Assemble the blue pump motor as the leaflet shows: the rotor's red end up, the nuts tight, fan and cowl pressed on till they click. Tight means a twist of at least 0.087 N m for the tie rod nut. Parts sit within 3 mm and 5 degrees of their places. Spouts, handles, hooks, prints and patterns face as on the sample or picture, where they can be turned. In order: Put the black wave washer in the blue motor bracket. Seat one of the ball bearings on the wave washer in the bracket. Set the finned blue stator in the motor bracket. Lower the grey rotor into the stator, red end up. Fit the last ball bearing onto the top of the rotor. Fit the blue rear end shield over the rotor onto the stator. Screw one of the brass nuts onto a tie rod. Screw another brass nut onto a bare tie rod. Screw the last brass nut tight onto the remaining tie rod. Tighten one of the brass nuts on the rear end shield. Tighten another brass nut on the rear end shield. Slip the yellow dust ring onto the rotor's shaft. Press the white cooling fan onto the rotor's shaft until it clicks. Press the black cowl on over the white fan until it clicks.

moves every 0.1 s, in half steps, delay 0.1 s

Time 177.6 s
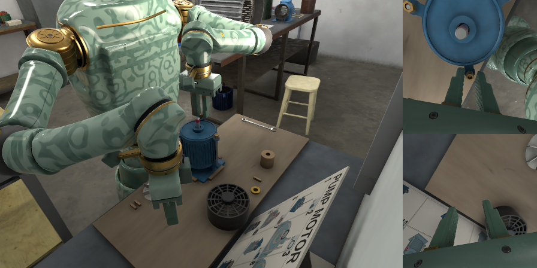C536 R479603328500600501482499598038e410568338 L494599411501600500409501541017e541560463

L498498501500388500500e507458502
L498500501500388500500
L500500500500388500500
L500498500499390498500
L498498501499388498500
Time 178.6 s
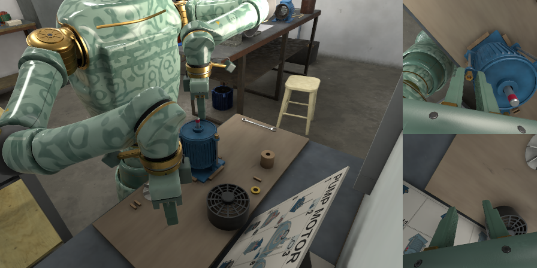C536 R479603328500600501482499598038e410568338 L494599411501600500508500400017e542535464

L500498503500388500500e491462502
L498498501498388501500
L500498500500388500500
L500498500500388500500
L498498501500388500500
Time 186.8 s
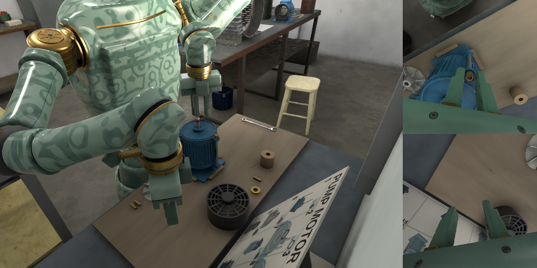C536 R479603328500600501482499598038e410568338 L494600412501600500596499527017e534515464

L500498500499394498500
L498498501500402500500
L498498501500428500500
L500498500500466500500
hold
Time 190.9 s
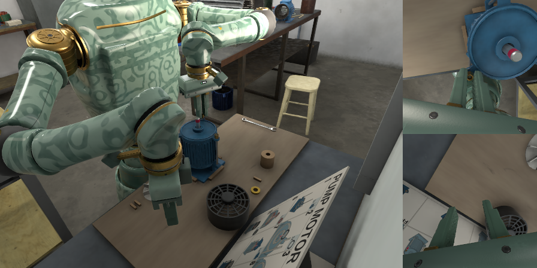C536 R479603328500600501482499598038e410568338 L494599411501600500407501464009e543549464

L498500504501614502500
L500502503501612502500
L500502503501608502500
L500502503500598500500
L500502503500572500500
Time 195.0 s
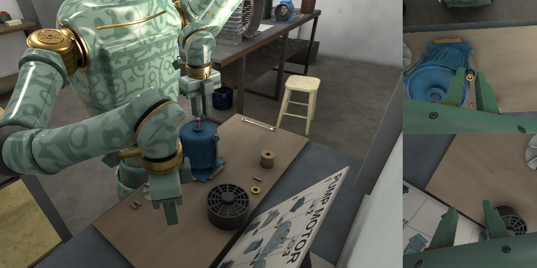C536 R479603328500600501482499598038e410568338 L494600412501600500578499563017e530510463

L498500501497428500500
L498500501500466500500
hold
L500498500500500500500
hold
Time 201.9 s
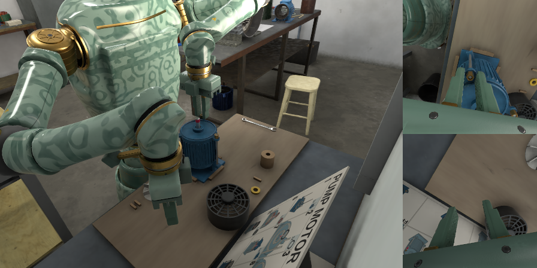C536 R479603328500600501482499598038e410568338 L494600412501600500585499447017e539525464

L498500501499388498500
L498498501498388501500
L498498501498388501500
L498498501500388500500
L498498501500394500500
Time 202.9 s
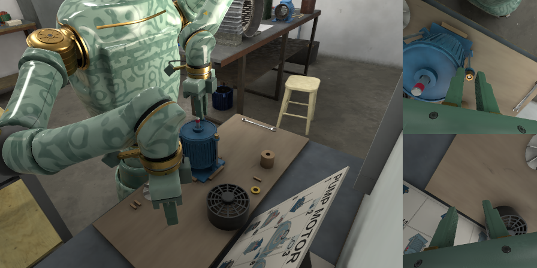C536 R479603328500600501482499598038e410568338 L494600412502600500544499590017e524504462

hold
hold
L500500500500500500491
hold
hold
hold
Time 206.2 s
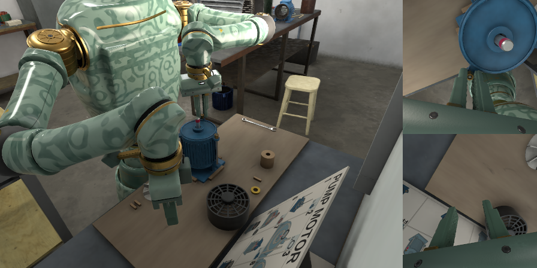C536 R479603328500600501482499598038e410568338 L494600411501600499402501478009e543552464

L500500503500498500490
hold
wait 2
L500500503500510500500
L500500503500530500500
L500500503500556500500
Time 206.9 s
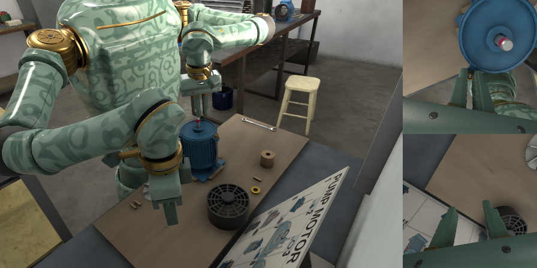C536 R479603328500600501482499598038e410568338 L494600411501600499402501481009e543553464

L500500503502580499500
L500500503503584500500
L500500503501570502500
L500500503500546500500e494526499
L500500503500522500500
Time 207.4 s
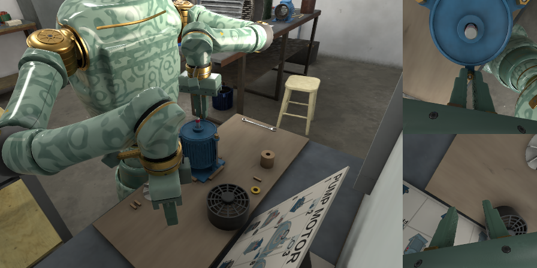C536 R479603328500600501482499598038e410568338 L494600411501600500409501542009e542559464

hold
hold
L498500501500518500500
L498500501500536500500
L498500501500544500500
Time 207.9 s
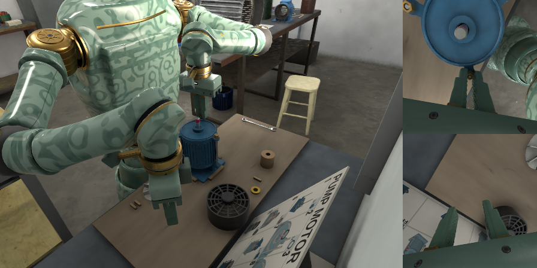C536 R479603328500600501482499598038e410568338 L494600411501600500416501554009e541561463

L498500501500540500500
L498500501500526500500
hold
hold
L498500501500500500510
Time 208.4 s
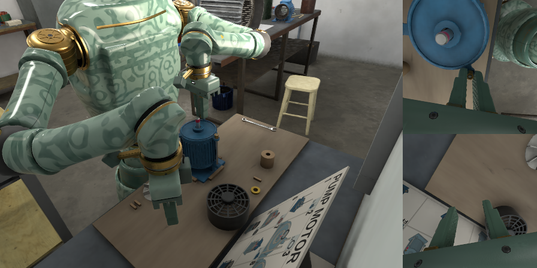C536 R479603328500600501482499598038e410568338 L494600411501600499433501574010e540564463

L498500501500500500509
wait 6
L500498500
hold
hold
hold
L500492500
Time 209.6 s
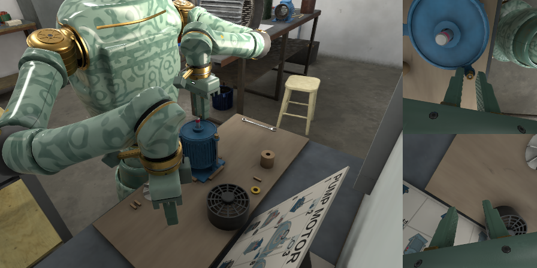C536 R479603328500600501482499598038e410568338 L494600411501600499433501574019e540564463

L502480499500496500500
L504466492500484500500
L506456482500468500500
L511458469500444500500
L515464458500426500500
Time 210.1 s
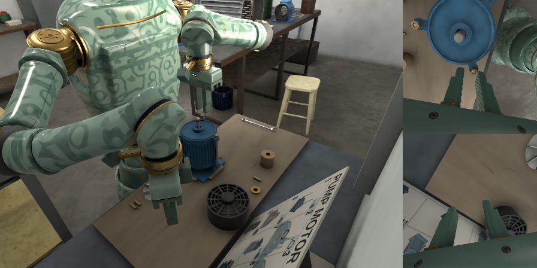C536 R479603328500600501482499598038e410568338 L495592408501600500421501562019e541557462

L519474452500418500500e488456481
L519482452499416498500
L517492451499416498500
L517498451497416500500
L519506452497416500500
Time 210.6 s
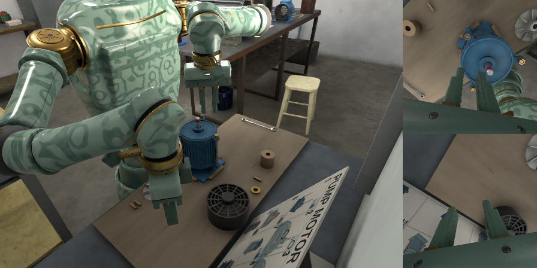C536 R479603328500600501482499598038e410568338 L500587395501600501401501490019e537544457

L518514455497420500500
L513528465497436500500
L509536475497454500500
L505534486500476500500
L502522496500492500500
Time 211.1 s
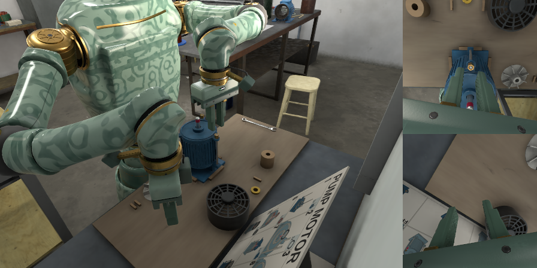C536 R479603328500600501482499598038e410568338 L503594386501600500423500436019e533543452

L498512501
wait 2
L500498500
L500500500
L498506501
L498512501
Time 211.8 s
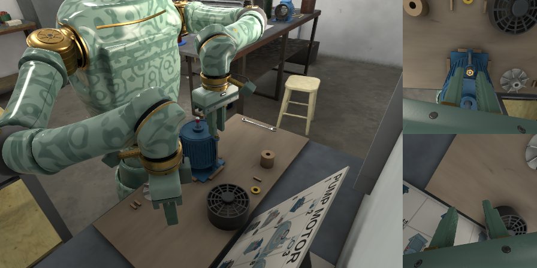C536 R479603328500600501482499598038e410568338 L504596385501600500424500435019e533545452

L498516501
L498514501
L498508501
hold
hold
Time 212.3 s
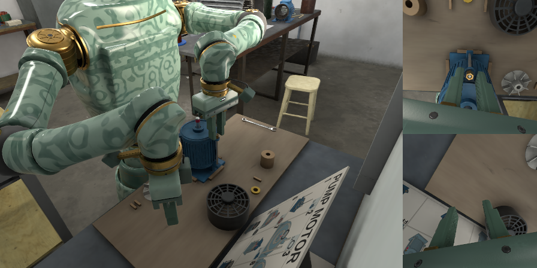C536 R479603328500600501482499598038e410568338 L503600385501600500424500435019e533547452

hold
L501500502500500500481
hold
hold
L498498501
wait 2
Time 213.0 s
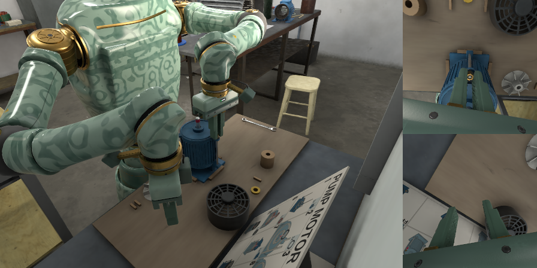C536 R479603328500600501482499598038e410568338 L503600385501600499424500435009e533547452

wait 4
L500498500500520500500
L500498500500546500500
L500498500500572500500
L500498500500586500500
L500498500498578501500
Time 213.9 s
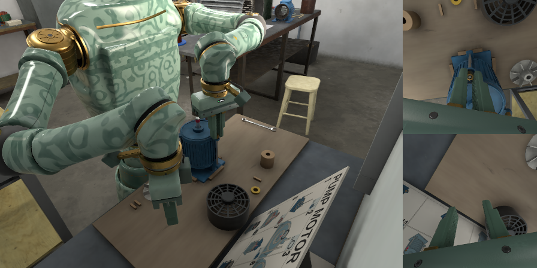C536 R479603328500600501482499598038e410568338 L503600385501600500408501461009e533550452

L498498501497560500500
L498498501499534498500
hold
hold
L500498500500520500500
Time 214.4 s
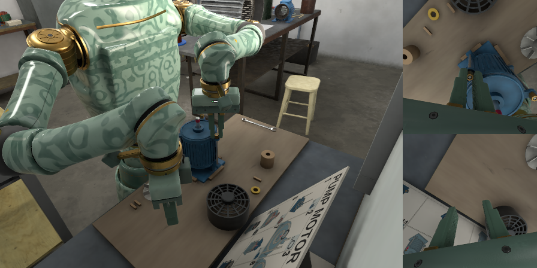C536 R479603328500600501482499598038e410568338 L503600385501600499400501504009e532554451

L500498500500536500500
L500498503500542500500
L500498503500540500500
L501498502500526500500
L500498500500510500500
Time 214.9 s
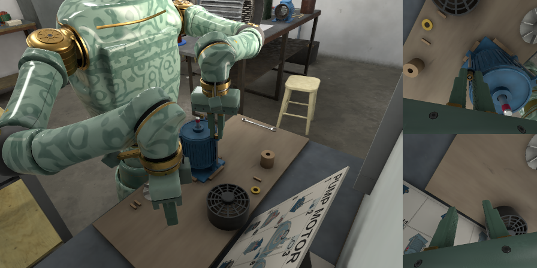C536 R479603328500600501482499598038e410568338 L503600385501600499405501531010e532557451

hold
hold
L500498500500500500510
L500498500500500500509
hold
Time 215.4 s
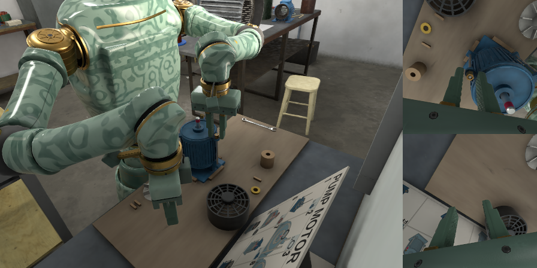C536 R479603328500600501482499598038e410568338 L504600385501600499406501535020e532557451

hold
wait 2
L498492501
L497482502
L488468504500492500500
L477462506500484500500
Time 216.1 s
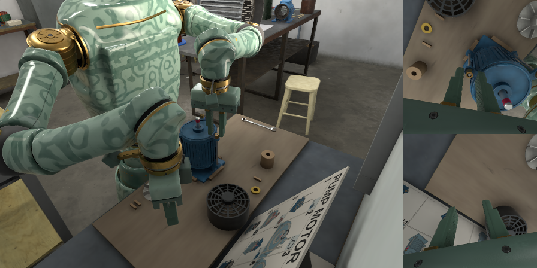C536 R479603328500600501482499598038e410568338 L503597385501600500406501534019e532556451

L462470507500476500500
L453484508500468500500
L446496509500464500500
L445504510500464500500
L445510510500464500500
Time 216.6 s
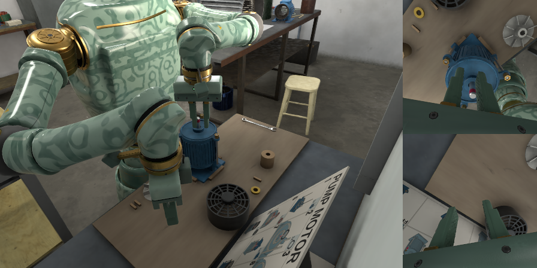C536 R479603328500600501482499598038e410568338 L492592387501600499400501509019e530548449

L446512509500464500500
L448512508498466501500
L452512510498468501500
L463508508501476502500
L477504506501484502500
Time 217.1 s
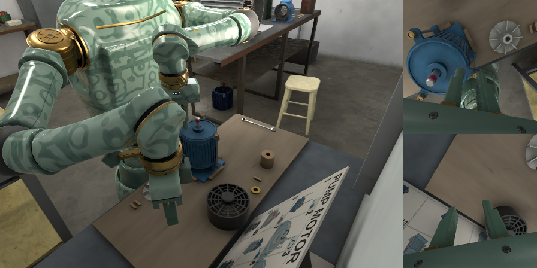C536 R479603328500600501482499598038e410568338 L478596390501600499403500477019e526545445

L488500501
L496500501
hold
hold
L500506500
L498512501
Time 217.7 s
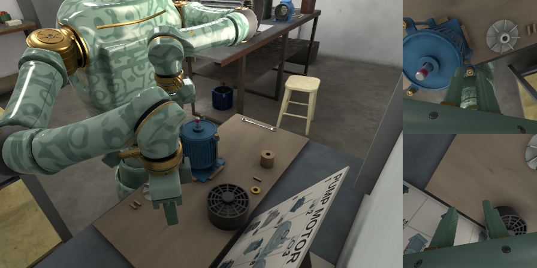C536 R479603328500600501482499598038e410568338 L476596390500600499404500473019e525544444

L498516501
L500514500
L501508502
hold
hold
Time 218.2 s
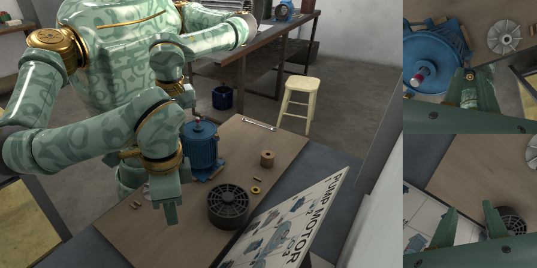C536 R479603328500600501482499598038e410568338 L476600390500600499404500473019e525546444

hold
L498500501499500498481
hold
hold
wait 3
L500500500500522500500
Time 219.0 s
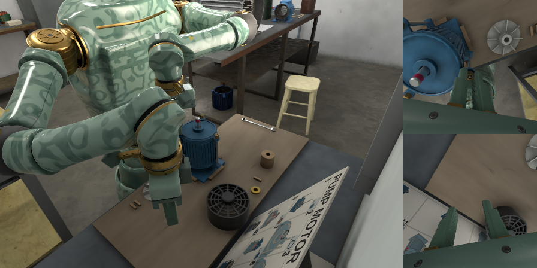C536 R479603328500600501482499598038e410568338 L476600390501600499404500473009e525546444

L500500500502546499500
L500500500502572499500
L500500500500588500500
L500500500498578501500
L500498500498558501500e497532500
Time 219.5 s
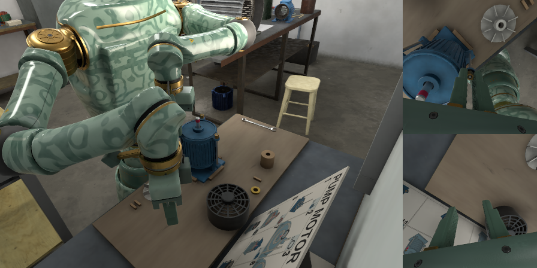C536 R479603328500600501482499598038e410568338 L476600390501600500402501520009e524551444

L500498500500534500500
hold
hold
L500500500500518500500
L500500500500536500500
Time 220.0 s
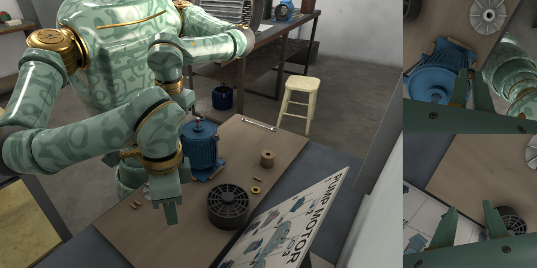C536 R479603328501600501482499598038e410568338 L476600390501600499411501546009e524555444

L500500500500544500500
L501498502500540500500
L501498502500526500500
hold
hold
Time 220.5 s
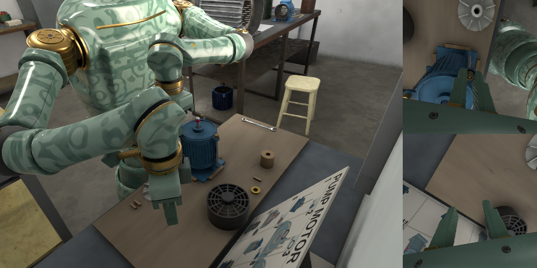C536 R479603328500600501482499598038e410568338 L476600390500600500429500571010e523559444

L500500500499500498510
L500500500499500498509
hold
hold
hold
hold
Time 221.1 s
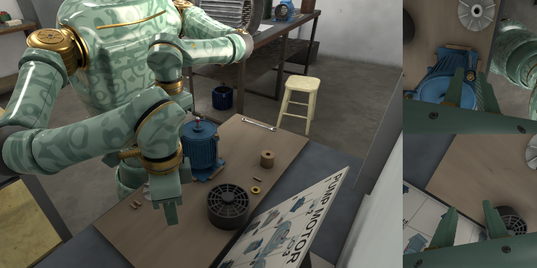C536 R479603328500600501482499598038e410568338 L476600390501600499430501571019e523559444

R506494505 L500490503
R514490512 L500478503
R530490525 L504462505500498500500
R545496538 L510448510500496500500
R563502552 L524440522500492500500
R576508562499500498500 L537442535500488500500
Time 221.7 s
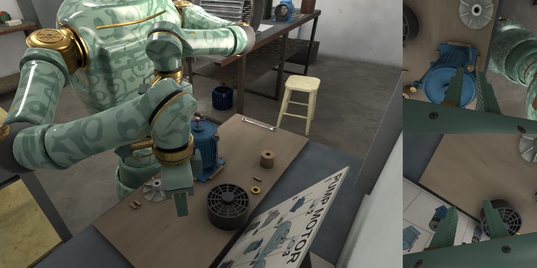C536 R485602333500600501482499598038e416567338 L477592391501600499429501570019e524552444

R581512568e577512531 L552458551500482500500
R583514570e581516539 L566476562501476502500
R583516570499500498500e583514544 L574494569501474502500
R584520569 L575508571500474500500
R580528567 L575516571500474500500
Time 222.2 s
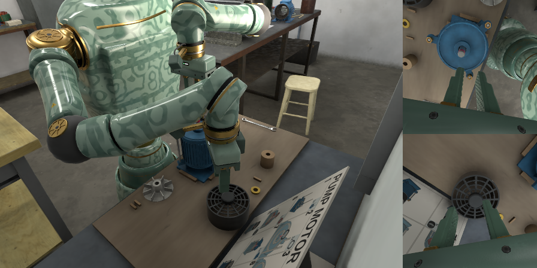C536 R507605351501600501482499598038e437569347 L492583404501600499418501557019e538544458

R576538565499498498500 L574520572503474500500
R567554557 L575522571503474500500
R557568547 L575522571502474499500
R536570530 L574520569500476500500e528524595
R521564517 L573520570500476500500
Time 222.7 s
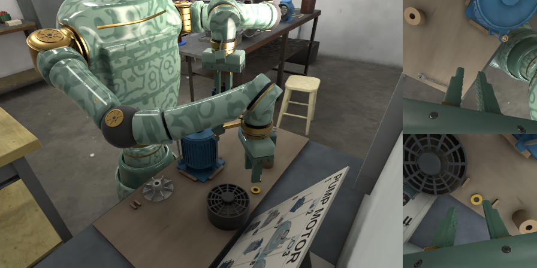C536 R526618366501600501481499598038e455574363 L512588422501600499407501536019e551547482

R508546507 L571520569502476499500
R501530502 L568518564503476500500
L557514554503480500500
L546512543502484499500
R497500500 L531508529499488498500
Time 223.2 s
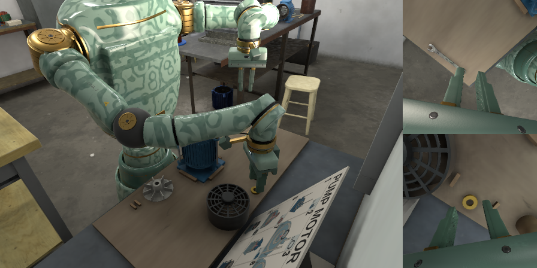C536 R529629369501600501481500598038e456579368 L531593439500600499401500515019e555552507

L516506518500494500500
L507502509
hold
R500498500
hold
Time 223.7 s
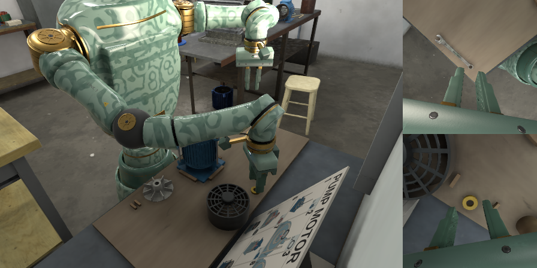C536 R529629368501600501481500598038e456579367 L536595444500600499400500510019e555553513

R500500500
R500504500
R498510501
R500518503
R500526503
R500522500
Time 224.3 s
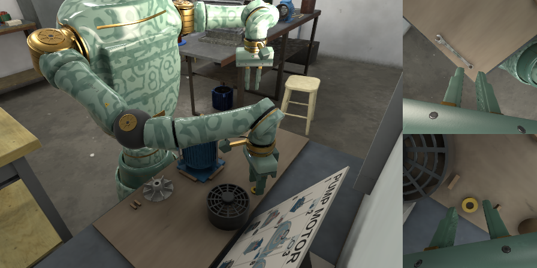C536 R529632369501600501481500598038e456580368 L536595444500600499400501510019e555553513

R500514500
R498506501
hold
hold
hold
R500498500500500500477
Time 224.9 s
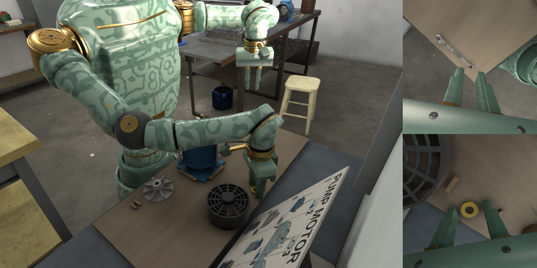C536 R529635369501600501481500598038e456581369 L536595444500600499400501510019e555553513

hold
hold
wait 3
R498490501
R497478500
R499456498
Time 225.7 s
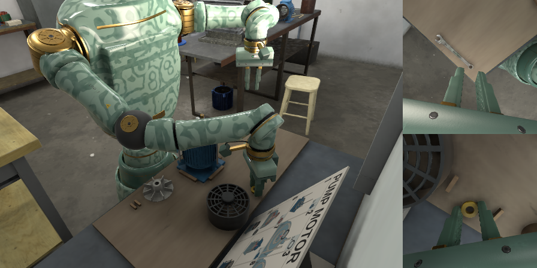C536 R529634369501600501481500598024e456581369 L536595444500600499400500510019e555553513

R498436501
R494414505
R487400510
R475394517
R464400525
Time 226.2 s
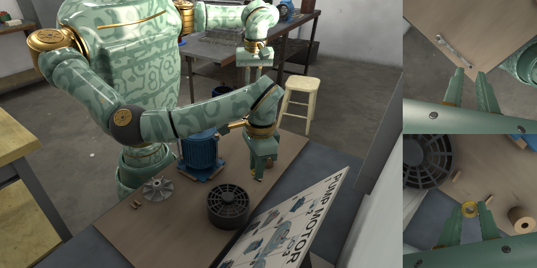C536 R528616369502600500481500598024e456574364 L536595444500600499400500510019e555553513

R450410537
R437420546
R425434553
R419448558e466454463
R414458559e465460469
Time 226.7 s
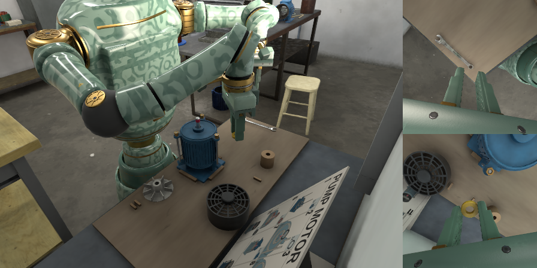C536 R514593380502600500481501598024e449559353 L536595444500600499400500510019e555553513

R417464560e470458475
R425474553e478462482
R439484545e485474487
R458494530
R475502517
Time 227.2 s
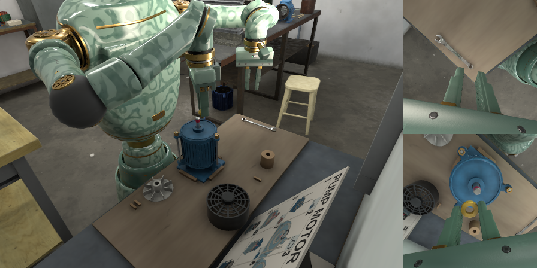C536 R494585394502600500481500598024e443550347 L536595444500600499400500510019e555553513

R489504509
hold
hold
hold
R498510501
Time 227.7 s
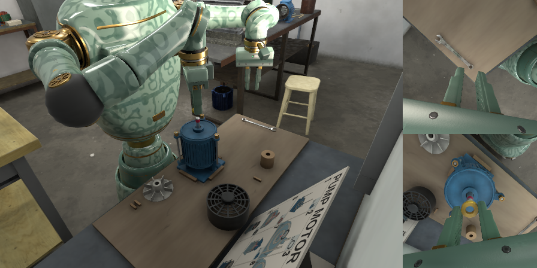C536 R491585396501600501481499598024e442549346 L536595444500600499400501510019e555553513

R498520501
R498526501
R500526500
R500526500
R500526500
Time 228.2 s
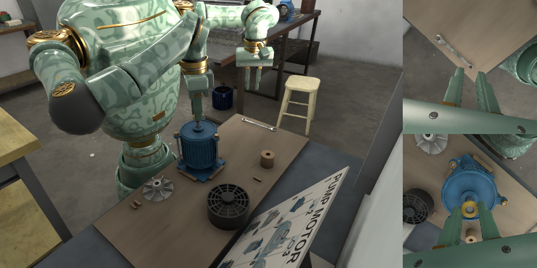C536 R491591396501600501481499598024e442553346 L536595444500600499400500510019e555553513

R498528501e497532502
R498530501
R498528501
R498526501
R500524500
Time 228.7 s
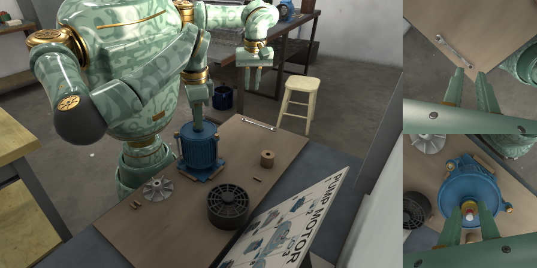C536 R491597396501600501481500598024e441560347 L536595444500600499400500510019e555553513

R498520501
R498520501
L502500499500498500500
R498514501 L502500499
R500510500
